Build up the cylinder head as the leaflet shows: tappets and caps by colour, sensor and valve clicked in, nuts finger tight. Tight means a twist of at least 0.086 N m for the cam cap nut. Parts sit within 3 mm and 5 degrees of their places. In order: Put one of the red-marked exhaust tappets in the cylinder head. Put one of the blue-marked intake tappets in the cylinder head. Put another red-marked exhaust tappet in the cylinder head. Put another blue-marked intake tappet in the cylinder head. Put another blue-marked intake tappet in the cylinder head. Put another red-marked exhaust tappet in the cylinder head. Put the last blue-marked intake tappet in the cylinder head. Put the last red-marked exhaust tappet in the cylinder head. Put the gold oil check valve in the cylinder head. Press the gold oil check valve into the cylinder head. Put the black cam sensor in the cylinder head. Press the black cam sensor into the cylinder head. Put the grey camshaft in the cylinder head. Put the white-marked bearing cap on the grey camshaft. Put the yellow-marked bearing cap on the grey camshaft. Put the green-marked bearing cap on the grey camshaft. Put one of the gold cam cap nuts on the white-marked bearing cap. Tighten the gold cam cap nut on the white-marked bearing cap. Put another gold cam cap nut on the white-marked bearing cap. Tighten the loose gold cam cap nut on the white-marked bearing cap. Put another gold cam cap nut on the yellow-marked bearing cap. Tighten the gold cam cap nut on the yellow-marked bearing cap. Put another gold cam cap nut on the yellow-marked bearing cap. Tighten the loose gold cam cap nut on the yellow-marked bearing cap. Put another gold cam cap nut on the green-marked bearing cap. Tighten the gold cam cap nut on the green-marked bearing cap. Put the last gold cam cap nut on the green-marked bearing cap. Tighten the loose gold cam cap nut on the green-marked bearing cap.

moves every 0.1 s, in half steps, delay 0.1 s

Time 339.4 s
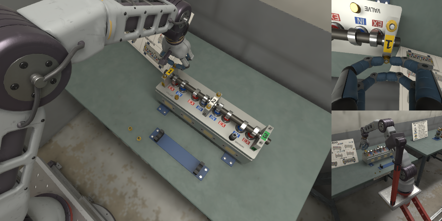C565 R504642373511598516419500558009t519488630i518513631m482505629r482495628e444545295

R509500486500606500500r500529475
R507502485500606500500
R503502484500608500500
R501502483500614500500i500465468r500529474
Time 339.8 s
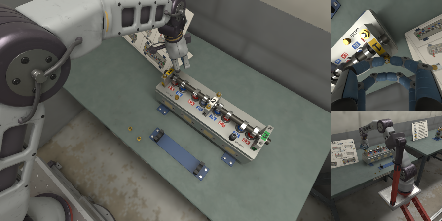C565 R506642370519598503483500598009t519489631i518514632m482505629r482495629e443546297

R497502485498618499500
R494502485498620499500t500520483i500467471
R490504487500620500500
R487504487500620500500
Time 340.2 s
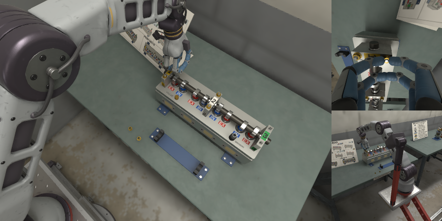C565 R505642366515598487563500578007t520489631i518512630m482505629r482495629e444550301

R485504490500620500500
R482504493500620500500
R481504497500622500500
R482502503502622501500
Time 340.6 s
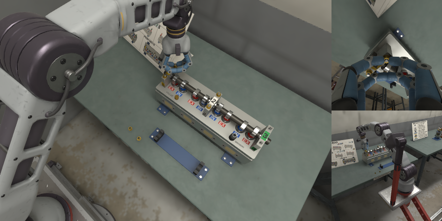C565 R501642364501598480600499502007t520488631i518511630m482505629r482495629e447555303

R482502506500620503500
R484504510500620503500
R487504513500622500500t498522482i501468472
R490502515500622500500
